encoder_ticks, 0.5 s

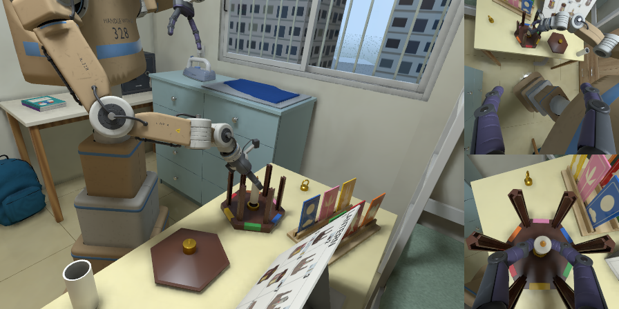R joints 26 14 -28 66 -27 -39 119, 540 -179 123, 56 26 -79, 43 -90 1, 20, tips 0 -18 145, 0 19 146. L joints 107 36 -57 142 -80 24 -93, 263 101 521, 14 -47 -87, -55 -77 33, 126, tips 0 75 146, 0 -74 147. Torso joints 657. Base. Camera 437 -918 597, 2 89 -45, 100 2 7
2344,2209,1728,2797,1741,1600,3407,20,0,-18,145,0,19,146,3269,2461,1400,3662,1141,2319,991,126,0,75,146,0,-74,147,657,0,0,2048

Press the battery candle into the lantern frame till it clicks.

2344,2201,1721,2778,1764,1609,3400,6,0,7,134,0,-18,125,3269,2461,1400,3661,1141,2319,991,126,0,75,146,0,-74,147,657,0,0,2048
